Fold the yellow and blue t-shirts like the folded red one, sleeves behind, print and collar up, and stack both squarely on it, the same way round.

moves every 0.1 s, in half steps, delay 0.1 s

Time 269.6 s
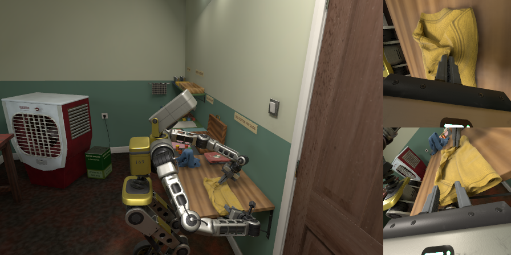C518 R553698511465520592589538526033e501676452 L550702577443581513578559480003e522643607

R487502529512480472500
R485504528512482472500
R487506525512482472500
R490508520510482476500
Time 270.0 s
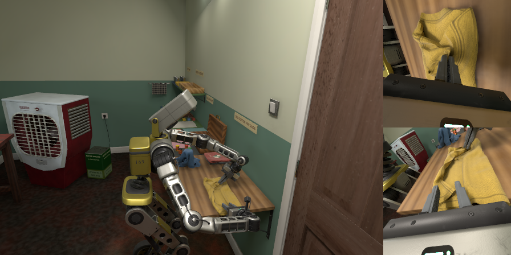C518 R550699517457520588590516541033e504678456 L550702577443581513578559480003e522643607

R494512512509486482500
R496522507506492489500
R499528502
R499518502
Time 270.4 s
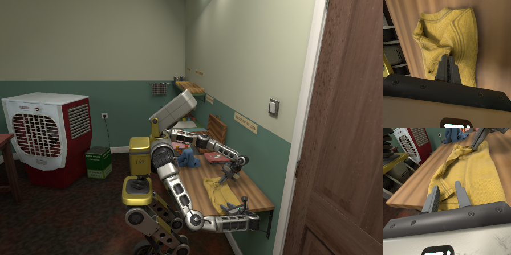C518 R549702519451520585587503549033e506680460 L550702577443581513578559480003e522643607

R500508500
hold
R500500500500500500489
hold
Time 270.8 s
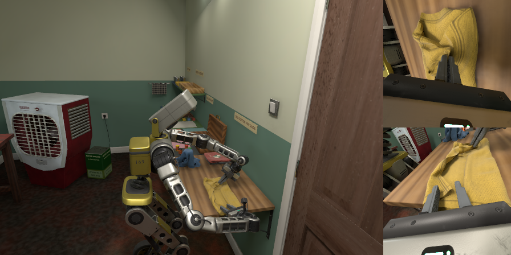C518 R549704519451521585587503549031e506681461 L550702577443581513578559480003e522643607

hold
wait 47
R500500500500500500490
R500500500500500500490
R500500500500500500495
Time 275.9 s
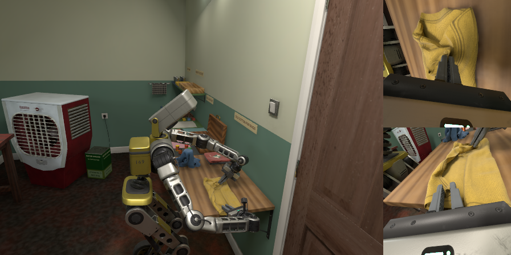C518 R549704519451520585587503549012e506681461 L550702577443581513578559480003e522643607

hold
R500500500500500500495
hold
hold
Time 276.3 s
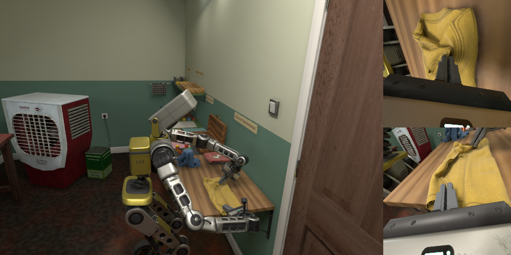C518 R549704519451520585587503549003e506681461 L550702577443581513578559480003e522643607

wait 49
R501500498498502504500
R504498497497504505500
R505496496495508509500 L502500501
R505496494494510515500 L504500502
R505496491493512519500 L504500502
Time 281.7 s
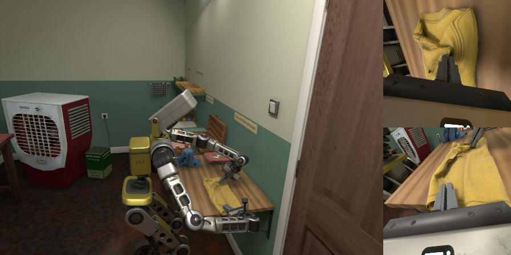C518 R550704519453520586588508546003e505681460 L550702577443581513578559480003e522643607

R505496491492514520500 L504500502
R505496491492514520500 L504498502
R506498492492514520500 L504498502
R506498492491514522500 L505500503
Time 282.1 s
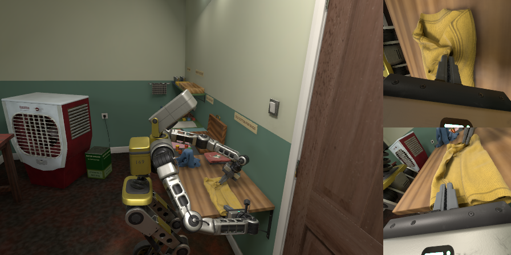C518 R551703517459519589590523537003e503680457 L551702577443581513578559480003e522643606

R505498491492516525500
R505500491491516527500 L504500502
R505502491492516529500 L504500502498502499500
R505500491492516529500 L504500502
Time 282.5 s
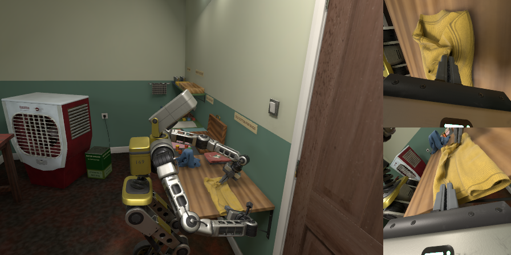C518 R552702515466518592588542524003e501678454 L552702578443581513578559480003e521643605

R505500491492516529500 L504500502498502499500
R503500490493516530500 L504500502498502499500
R505502491494516529500 L504502502497502496500
R504502493493514526500 L503502504
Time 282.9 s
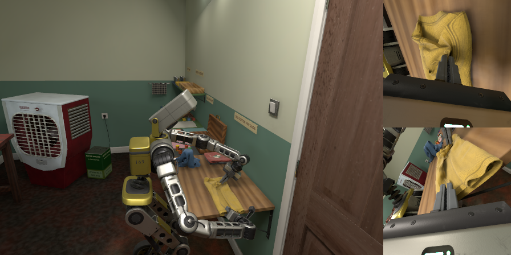C518 R553703513474517595576564510003e497677451 L553702578444582513579557477003e522643606

R504502493493512521500 L504500502
R501502494496508516500
R499502497496506512500 L502500501500502500500
R500500500
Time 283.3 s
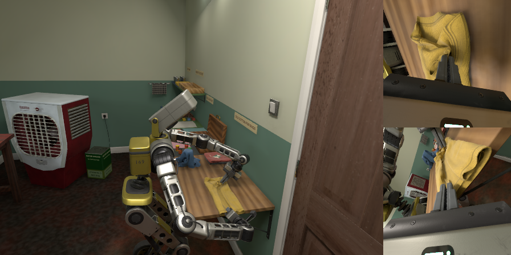C518 R553703512479517596567575501003e496675449 L553702578445583513579556477003e522643606

hold
hold
R498500499501500503500 L498502499
R496502498499502506500 L496502498
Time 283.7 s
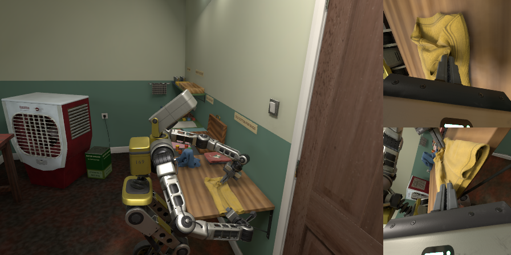C518 R553703512480517596565576500003e495675449 L553702578445583513579556476003e522643606

R495502497498502512500 L496504500498500499500
R495502497496502516500 L494504499
R494502499496504521500 L494504499
R492502498495504522500 L492504498500500500509
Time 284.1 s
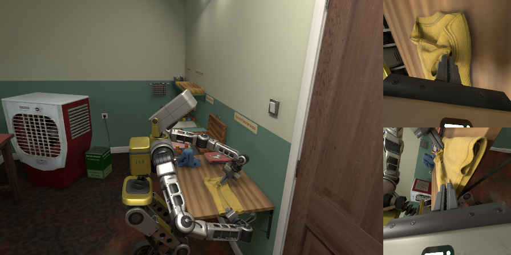C518 R552703511480517596558582497003e495675448 L552703578446583512579556476003e522643608

R495502497496504521500 L494502499
R497500496497504519506 L496502500499500497514
L498500499498500495509
R500498500498500504504 L500498500498500495505
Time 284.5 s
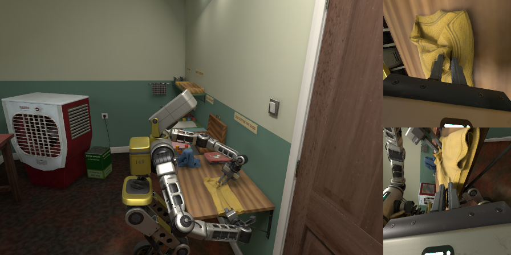C518 R551703510480517597545589494007e494673447 L551703578447584512581554475013e522643612

R501498498 L500498500498500495500
L500498500497500494509
R502498496 L502494501497502494500
R502496492 L504488500493506496500
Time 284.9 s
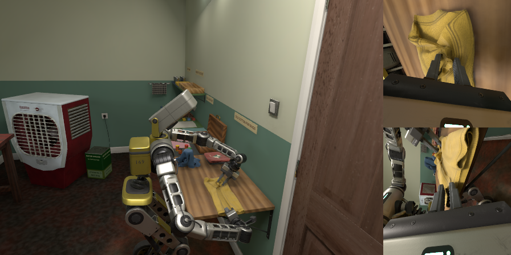C518 R551703510480517596544589493011e494673446 L551703578451586511583550475027e522642615

R502496483 L507480499490510497500
R503496477500500500503 L510472498489512499504
R504496475 L510466498489512499500
R506496476 L510464498489514499500
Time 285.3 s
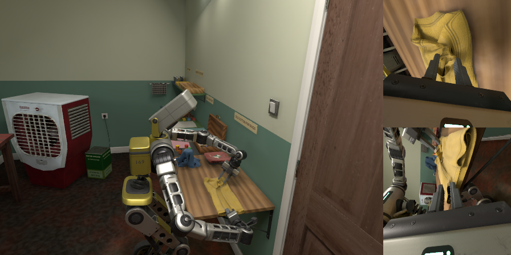C518 R552702506480517596545589493014e494672446 L553698578453588508581547465031e522639617

R504496479 L506468501487518500500
R504496484 L504472500483520498500
R502496488 L502476501481524497500
R502496488 L499478502479528496500
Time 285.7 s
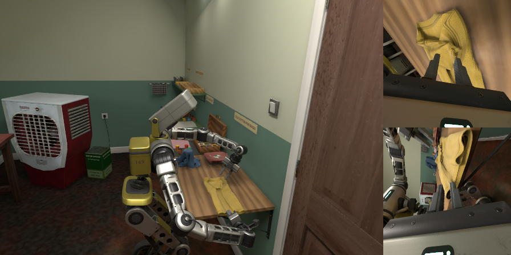C518 R553701502480517596544589493014e495671445 L554691578456590504575540447031e522635620

R504496488 L499478502479530496500
R503496490 L498478504480530494500
R502496492 L497478505479530493500
R502496492 L495480506478530495503
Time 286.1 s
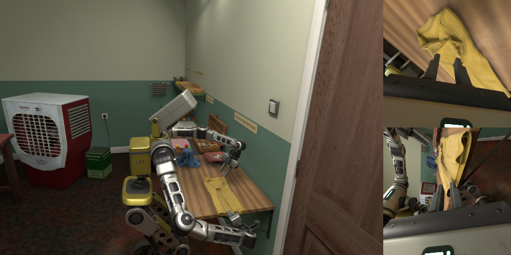C518 R553701500480517596544589493014e496670445 L554686579460592500561527426031e521633626

R502496492 L492480507479530496500
R501496494 L492482507479530496500
R500496496 L492484507481526497500
L492488507486522497500
